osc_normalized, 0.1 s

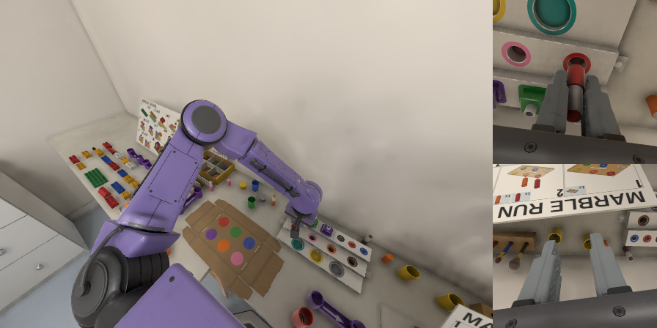R 417 -339 319, 0 1 -100, -18 98 1, 33. L 493 70 71, 21 -1 -98, 4 100 0, 19. Base. Head 35 42. Camera 119 48 656, 61 43 -67, 57 -82 0

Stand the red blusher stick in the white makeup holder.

[0.000, 0.000, 0.000, 0.000, 0.000, 0.000, 0.31, 0.000, -0.001, -0.039, 0.000, 0.000, 0.000, 1.00, 0.000, 0.000, 0.000, 0.000, 0.000]
